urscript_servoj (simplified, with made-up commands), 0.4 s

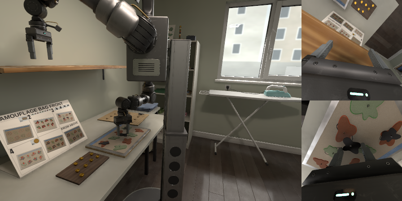R joints -6 19 -63 118 21 -99 100, 205 -97 63, 0 -1 -100, 83 55 0, 55. L joints 125 8 -113 84 -78 36 163, 550 99 540, 0 0 -100, 0 100 0, 110. Torso joints 879. Base. Camera 14 881 524, 1 -97 -23, -100 -2 2
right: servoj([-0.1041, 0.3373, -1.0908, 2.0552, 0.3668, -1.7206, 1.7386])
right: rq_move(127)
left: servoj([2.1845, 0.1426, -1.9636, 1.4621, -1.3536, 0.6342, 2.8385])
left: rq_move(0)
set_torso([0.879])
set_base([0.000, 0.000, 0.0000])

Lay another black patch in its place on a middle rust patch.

right: servoj([-0.0725, 0.3387, -1.2226, 2.0442, 0.3326, -1.7075, 1.8948])
right: rq_move(150)
